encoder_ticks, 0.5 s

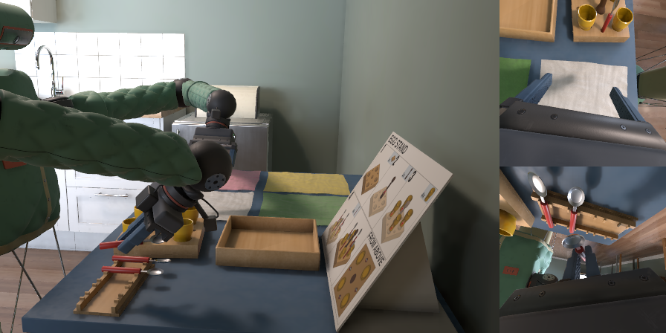R joints 117 52 -124 110 -47 107 17, 590 -312 94, -70 -9 -71, 43 -84 -33, 11. L joints 106 66 -100 128 117 -60 -36, 591 182 119, -2 -57 -82, -100 4 0, 109. Torso joints 461. Base. Camera 976 -1058 419, -20 95 -22, 98 21 2
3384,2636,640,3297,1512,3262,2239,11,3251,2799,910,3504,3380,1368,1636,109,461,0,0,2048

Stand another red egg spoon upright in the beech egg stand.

3357,2628,693,3285,1517,3287,2038,7,3251,2799,910,3504,3380,1368,1636,109,461,0,0,2048
